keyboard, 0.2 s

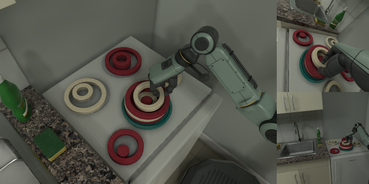R 110 657 468, 10 100 0, -99 10 -4, 3, tips 20 41 148, 21 72 150, 9 54 76, -13 52 67. Base. Camera 1614, 3 81 58, 100 -3 0

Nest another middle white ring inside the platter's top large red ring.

> f6 thumb 0 -5 1 index -1 6 1
